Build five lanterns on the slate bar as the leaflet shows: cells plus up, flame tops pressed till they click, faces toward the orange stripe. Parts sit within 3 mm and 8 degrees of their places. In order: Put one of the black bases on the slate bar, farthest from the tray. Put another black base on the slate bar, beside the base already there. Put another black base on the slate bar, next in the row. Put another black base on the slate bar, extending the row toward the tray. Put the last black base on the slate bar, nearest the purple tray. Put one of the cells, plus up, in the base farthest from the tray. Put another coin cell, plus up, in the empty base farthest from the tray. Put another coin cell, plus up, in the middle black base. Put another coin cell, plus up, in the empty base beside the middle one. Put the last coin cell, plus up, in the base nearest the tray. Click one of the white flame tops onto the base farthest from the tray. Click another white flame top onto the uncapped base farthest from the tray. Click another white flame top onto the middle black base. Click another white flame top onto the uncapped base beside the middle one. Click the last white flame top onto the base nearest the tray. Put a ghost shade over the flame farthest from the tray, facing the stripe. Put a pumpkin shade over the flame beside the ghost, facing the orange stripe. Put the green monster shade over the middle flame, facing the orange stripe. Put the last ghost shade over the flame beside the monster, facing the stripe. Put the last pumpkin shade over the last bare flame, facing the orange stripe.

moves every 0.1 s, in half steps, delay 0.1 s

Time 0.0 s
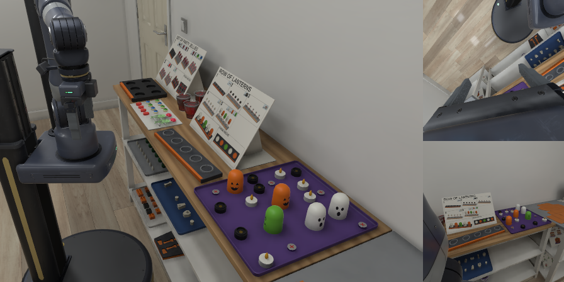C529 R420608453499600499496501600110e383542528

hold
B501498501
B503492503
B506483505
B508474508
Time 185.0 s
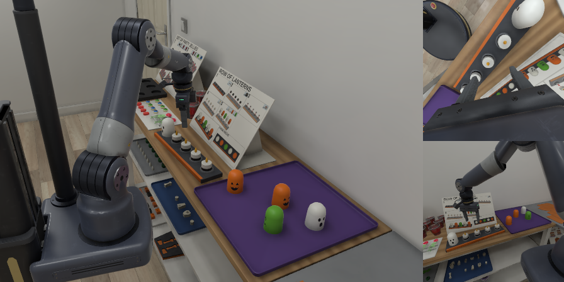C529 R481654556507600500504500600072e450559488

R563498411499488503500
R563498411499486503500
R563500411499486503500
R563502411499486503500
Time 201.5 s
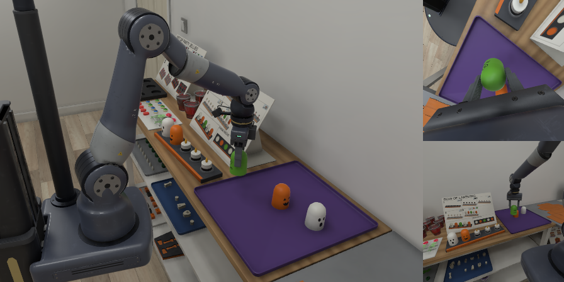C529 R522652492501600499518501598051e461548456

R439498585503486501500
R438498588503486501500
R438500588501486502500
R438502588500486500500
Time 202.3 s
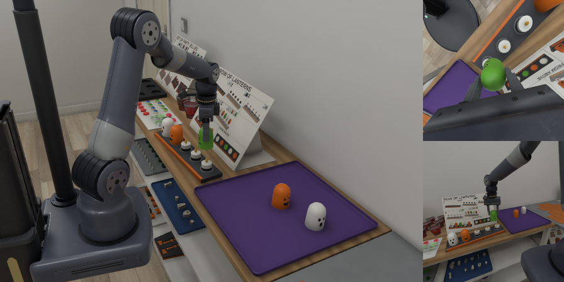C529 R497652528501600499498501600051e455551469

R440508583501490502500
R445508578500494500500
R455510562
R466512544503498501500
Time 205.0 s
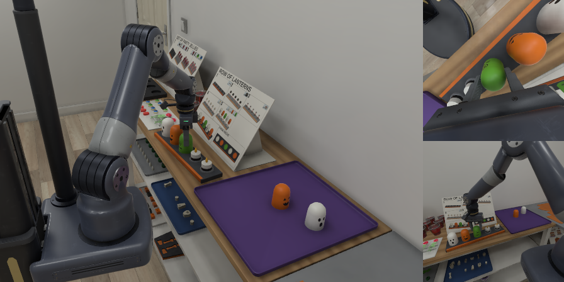C529 R479674555501600500490500599054e454564493

R499498498
hold
hold
R499482498
R501464497
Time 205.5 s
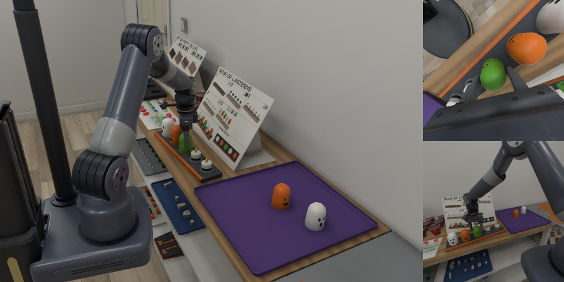C529 R479673555501600500490500599061e454564493

R510442488500496500500
R523428475500490500500
R542432457500476500500
R559448442500462500500
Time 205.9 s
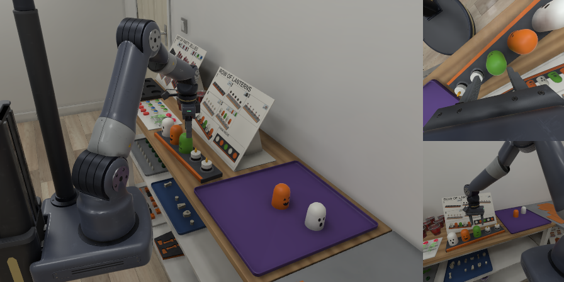C529 R484659550502600500481500598061e454557484

R571466432498450501500
R575480426498442501511
R573490426500438500500
R575496426500436500500
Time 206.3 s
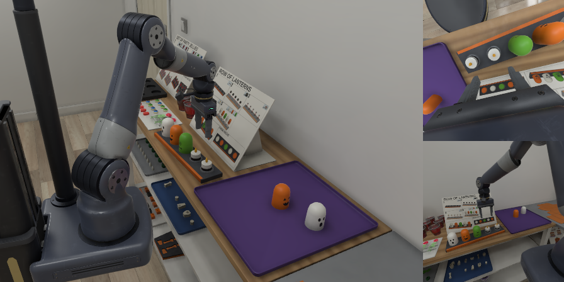C529 R499654535501600500443500582072e458554474

R577498425500436500500
R575498426500436500500
R575498426499436498500
R577500425499436498500
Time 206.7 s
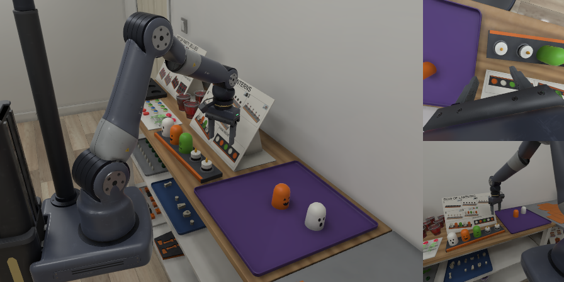C529 R514654521500600500414500551072e463553469

R577500425499436498500
R575498426499436498500
R574498424499436498500
R575500426500436500500
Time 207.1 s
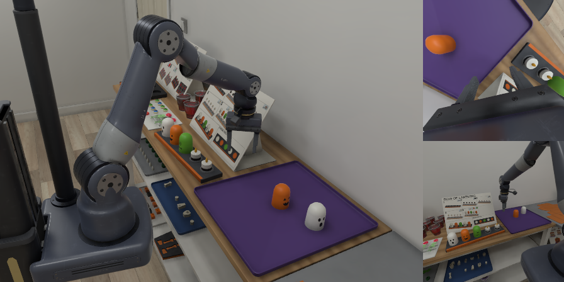C529 R530654504501600500400501506072e469554464

R575500426500436500500
R575502426499436498500
R575502426499436498500
R575504426499438498500
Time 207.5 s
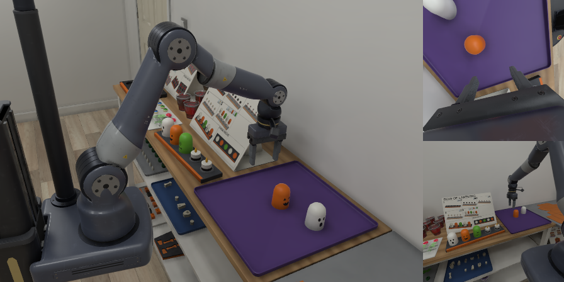C529 R549654486500600500412500453072e480558457

R575506426499438498500
R573508426499438498500
R574510428499442498500
R574514428499448498500
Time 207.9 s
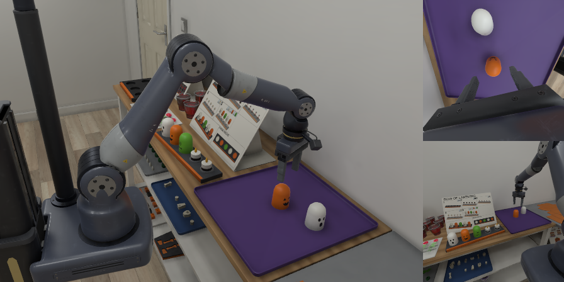C529 R566656470500600499441500419072e491564452

R570518430501462497500
R564522435502476499500
R550526451500488500500
R531528467
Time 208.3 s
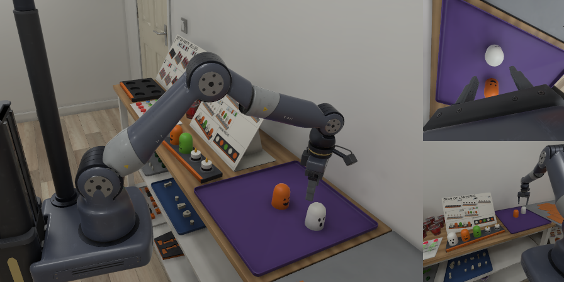C529 R579660458500600500459500409072e499571447

R514524482499498498500
R505518493
R501514497
R499508498
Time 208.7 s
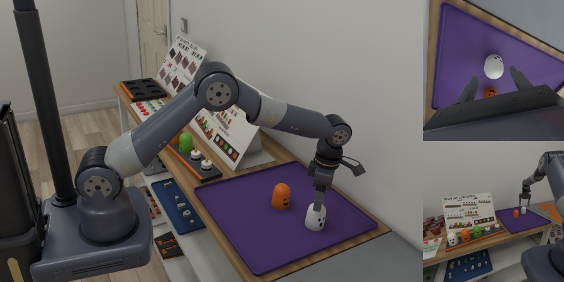C529 R582666455501600500460500408072e504576445

R497504499
hold
hold
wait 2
R497514499
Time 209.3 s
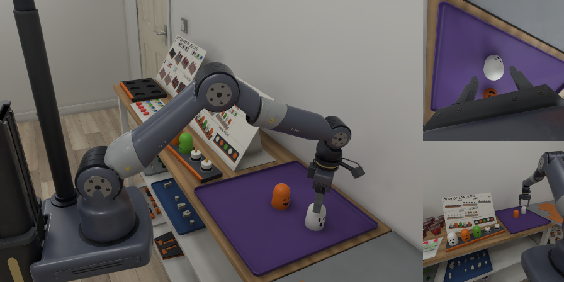C529 R582666455501600500460500408072e504576445

R497530499
R499538498
R499538498
R497530499
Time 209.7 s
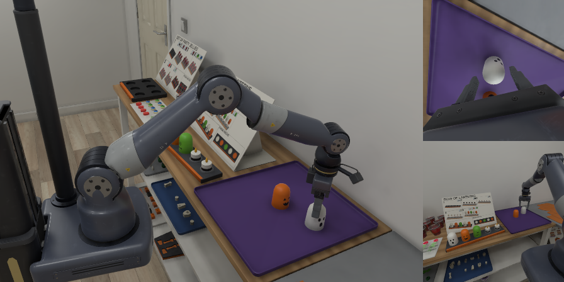C529 R582672455501600500460500408072e506579446

R497520499
hold
hold
R499498498500500500476
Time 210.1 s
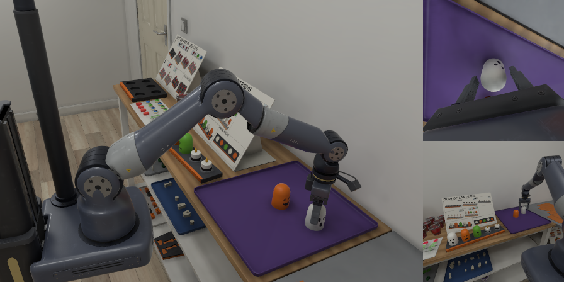C529 R582677455501600500460500408072e507580446

hold
hold
R498498501
hold
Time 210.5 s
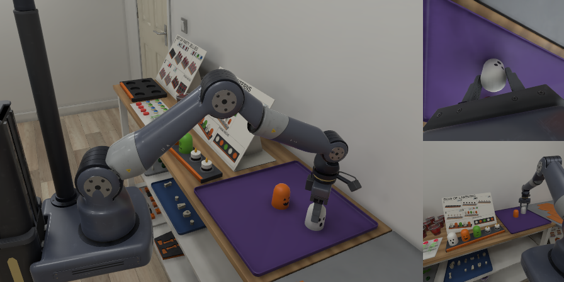C529 R582677454501600500460500408053e507581446

hold
hold
hold
R497482499
R496464500499502498500
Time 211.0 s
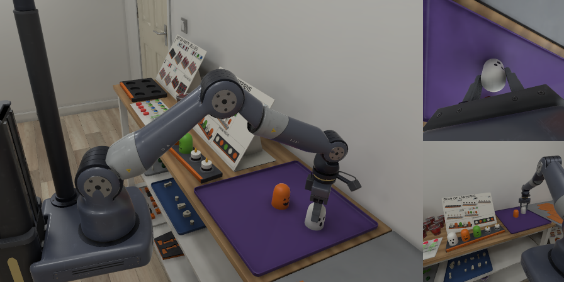C529 R582676455501600500460500408051e507580446

R484440508499504498500
R469426518500508500500
R450426529500516500500
R432442538501526502500
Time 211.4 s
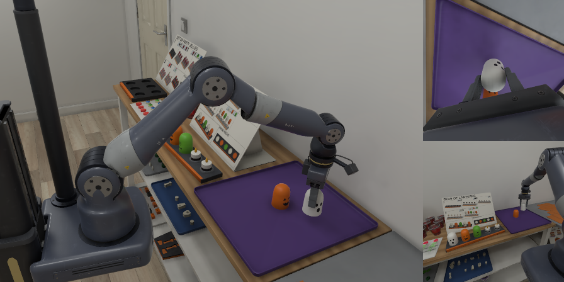C529 R577663457502600499455500410051e501573446

R424456544501532502500
R421466548501534502500
R420476550500534500500
R419480553500536500500
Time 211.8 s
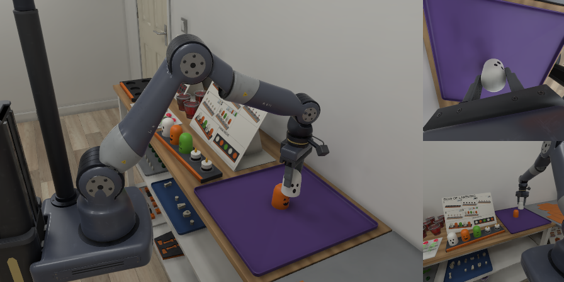C529 R559654469502600499433501426051e485559450

R420484555501536502500
R423488556503536501500
R423492556503536501500
R423494557501536502500
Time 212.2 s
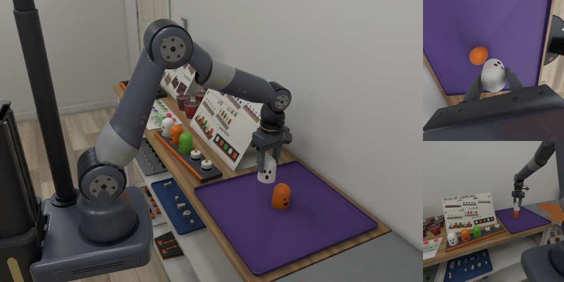C529 R544652480502600500417501444051e476554453

R425496561500536500500
R426498563500534500500
R428498562501534502500
R429498564501536502500
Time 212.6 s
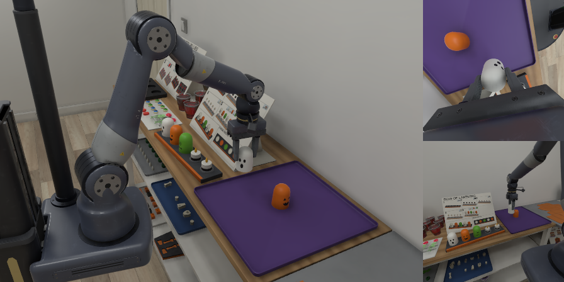C529 R526652495502600499404502471051e465550457

R430500566501536502500
R432500566501536502500
R433502568502536499500
R434502570502536499500
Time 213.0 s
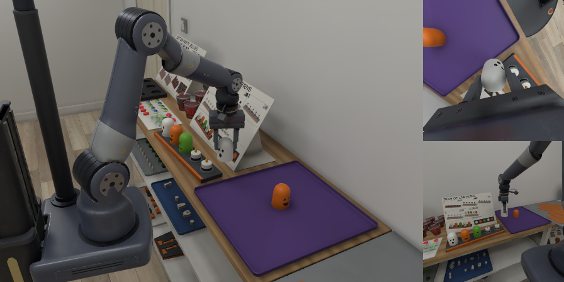C529 R513652508502600499400502495051e460549460

R435504572501534502500
R436506574501532502500
R438508573501524502500
R441508571501516502500
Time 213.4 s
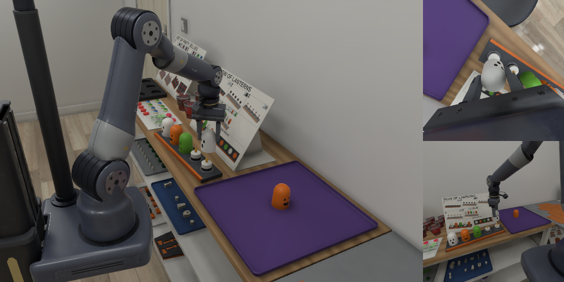C529 R499653525502600499402502519051e456550467

R454510556502508499500
R468512540
R481512525
R489510514501500502500
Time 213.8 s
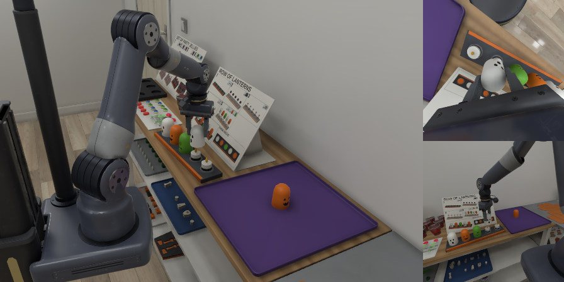C529 R490656536502600500403502524051e454552474

R495510504
R498508501
hold
hold
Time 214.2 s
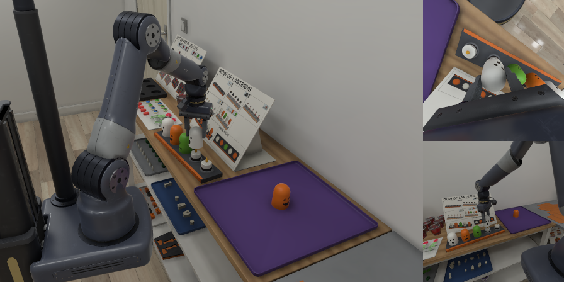C529 R489658538501600500403501524051e455554476

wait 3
R500512496
R499528494
R499542494
R501550497
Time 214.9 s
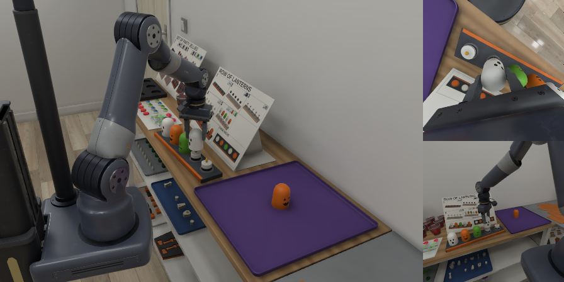C529 R489661538501600500403501524051e455554478

R502548499
R499542498
R498528496
R498516496
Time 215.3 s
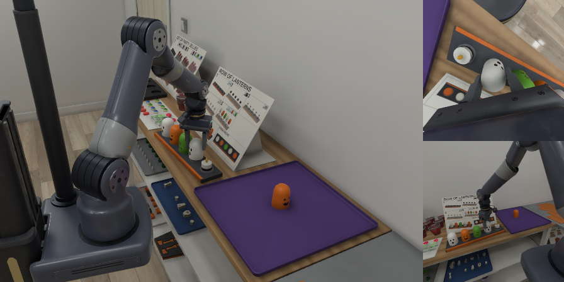C529 R489672538501600500403501524051e458558482

hold
hold
hold
R499500498500498500510
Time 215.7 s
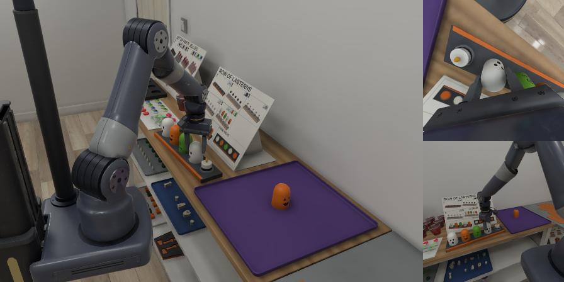C529 R489674538501600500403501524051e458559483

hold
R501500497500500500500
hold
R499498498
hold
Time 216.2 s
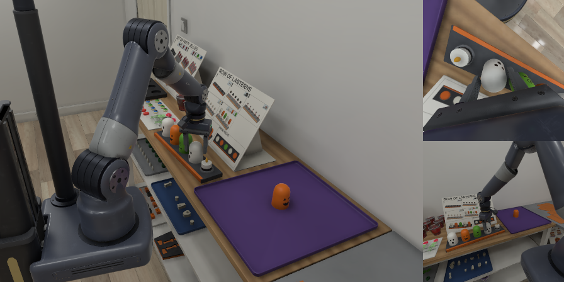C529 R489674538501600500403501524061e459559483

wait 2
R502484499
R501464497
R509442491
R521430479
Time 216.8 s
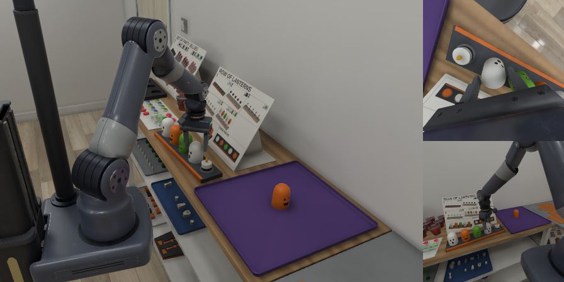C529 R489670538501600500403501524061e458557482

R541434462
R559448449500500500511
R571464441
R575478434
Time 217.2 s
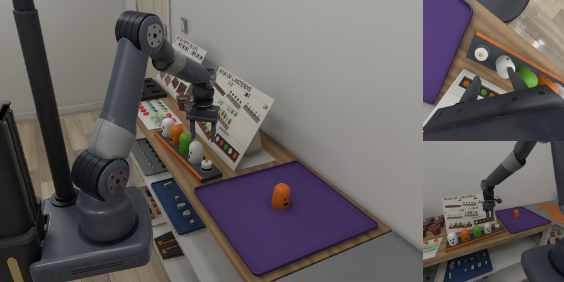C529 R498657530501600500403501524062e457552472

R578490433500498500500
R580496432
R580498432
R576498432
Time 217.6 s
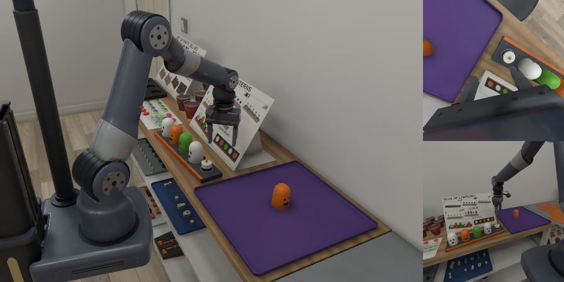C529 R517654514501600500403501523072e465552465

R578500431
R578502433
R578504433
R578504433499498498500
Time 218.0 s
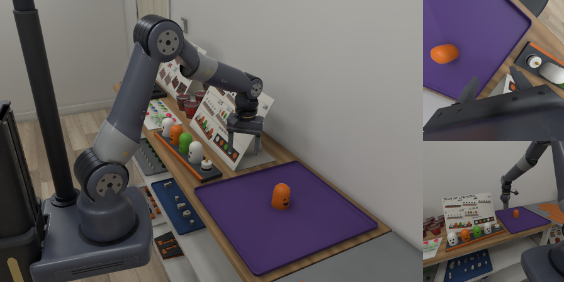C529 R534654500501600500403501523072e473554461

R578510433
R578514435
R572520438
R562526445
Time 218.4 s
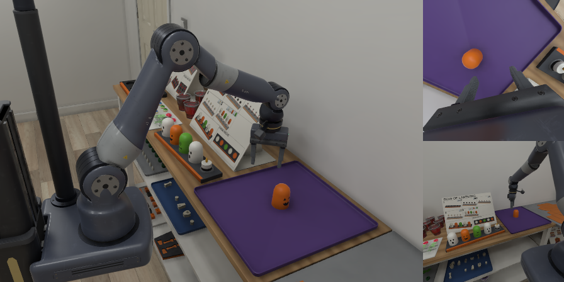C529 R549656487501600500402501522072e481558458

R543530461
R526530476
R514526487
R505520496
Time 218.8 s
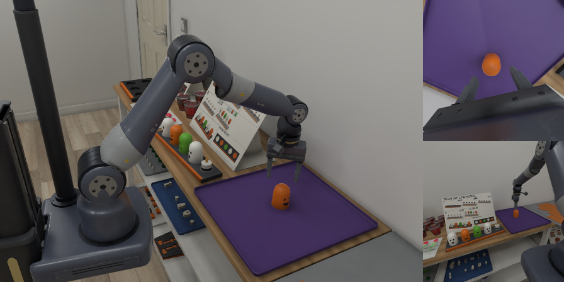C529 R560664478501600499402501522072e490564455

R499514498
R497508499
hold
hold
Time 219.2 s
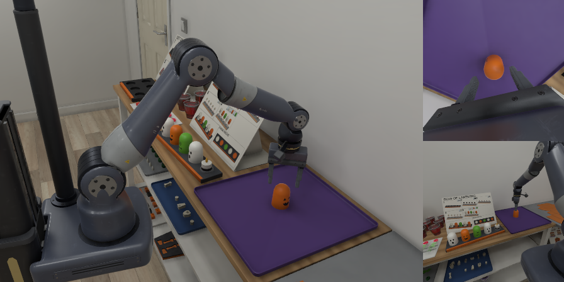C529 R560667478501600499402501522072e491565456

hold
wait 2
R499514498
R499530498
R497540499
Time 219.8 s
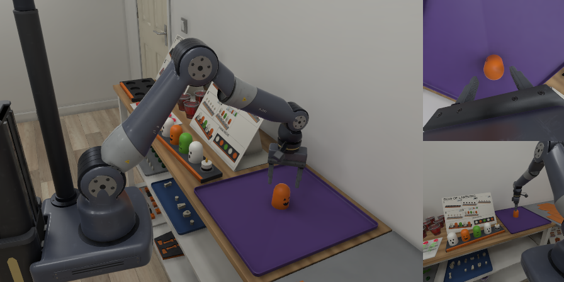C529 R560669478501600499402501522072e492566456

R497540499
R497530499
R499518498
hold
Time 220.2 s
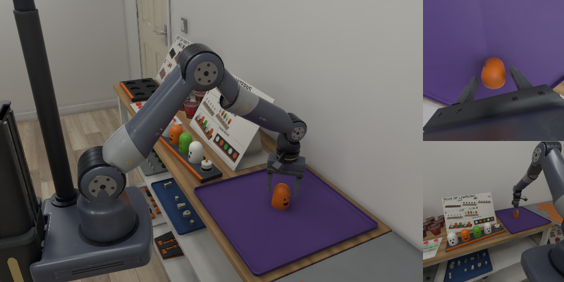C529 R560676478501600499402501522072e495569457

hold
R499498498500500500476
hold
hold
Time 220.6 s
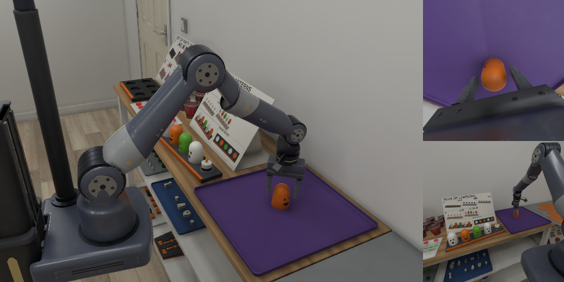C529 R560677478501600499402501522068e495569457

hold
hold
hold
hold
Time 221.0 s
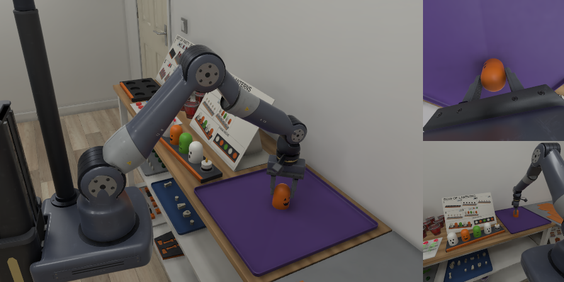C529 R560677478501600499402501522051e495569457

hold
R498482501
R496464502
R489440505500508500500
R481426511500520500500
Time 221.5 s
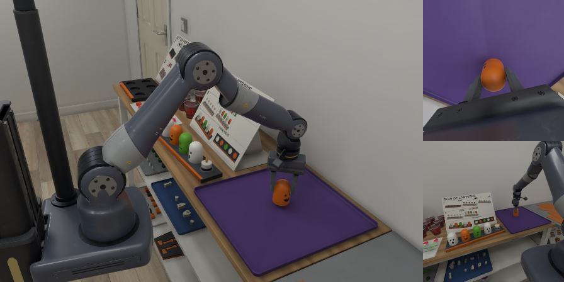C529 R560672478501600499403501523051e494568457

R464424522500536500500
R449434532501552502500
R438448541501560502500
R432462547500562500500
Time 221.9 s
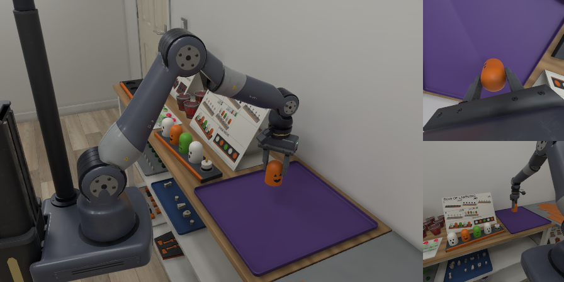C529 R551657484501600499415501552051e484560457

R428474549500560500500
R426484549501560502500
R426490549501562502500
R424494550501562502500
